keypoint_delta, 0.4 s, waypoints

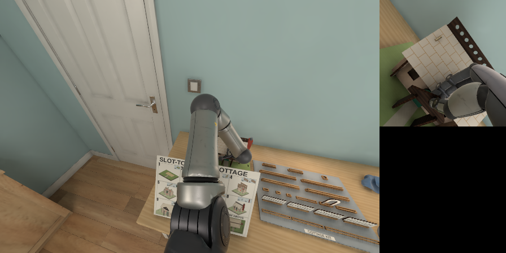R 227 602 456, -1 99 14, 15 -14 98, 0, tips 12 32 104, 19 44 105, 6 43 105, -8 36 47. Base. Head -75 40. Camera 712, 0 64 77, 100 0 0

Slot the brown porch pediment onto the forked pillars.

R500502500500500496501499505t502520491i498490496m499492496r500499500 B500500500 E501500
